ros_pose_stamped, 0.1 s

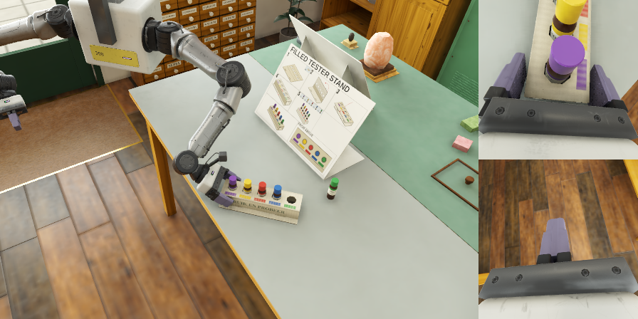R 492 -190 64, 63 61 -48, 70 -71 0, 0. L 539 627 26, 0 86 -50, 100 1 0, 82. Base. Camera 1296 854 986, -67 -18 -72, -27 96 1
right_pose: {position: {x: 0.4920, y: -0.1898, z: 0.0642}, orientation: {x: -0.798, y: -0.325, z: -0.471, w: 0.193}}
right_gripper: {position: 0.0000}
left_pose: {position: {x: 0.5389, y: 0.6270, z: 0.0264}, orientation: {x: -0.610, y: -0.616, z: -0.353, w: 0.352}}
left_gripper: {position: 0.0815}
base: {forward: 0.0000, left: 0.0000, turn_left: 0.000}

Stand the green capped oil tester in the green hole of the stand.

left_pose: {position: {x: 0.5385, y: 0.6248, z: 0.0333}, orientation: {x: -0.610, y: -0.615, z: -0.353, w: 0.353}}
base: {forward: 0.0000, left: 0.0000, turn_left: -0.001}
